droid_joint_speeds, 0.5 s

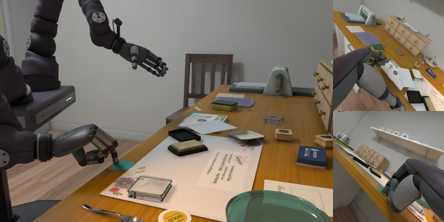R joints 79 38 19 135 -82 -67 -13, 458 -412 13, 71 22 -67, 63 20 75, 0, tips 22 46 89, 16 40 140, 7 35 80, -9 32 70, -22 31 63. L joints -43 17 -13 137 43 -34 34, 527 -1 195, 46 -71 -53, -78 -61 13, 114, tips 15 24 137, 21 -109 141, 4 -109 141, -13 -110 136, -28 -111 118. Torso joints 457. Camera 585 -1088 307, 0 97 -24, 100 0 -1

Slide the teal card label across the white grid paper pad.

[0.00, 0.09, 0.08, -0.12, 0.00, -0.01, 0.04, 1.00, 0.000, 0.000, 0.000, -0.002, 0.012, 0.007, 0.000, 0.000, 0.000, 0.000, 0.000, 0.000, 0.000, 0.000, 0.000, 0.00, -0.01, 0.00, 0.00, 0.01, 0.01, -0.01, 0.00, 0.000, 0.000, 0.000, 0.000, 0.000, 0.000, 0.000, 0.000, 0.000, 0.000, 0.000, 0.000, 0.000, 0.000, 0.000, -0.002]
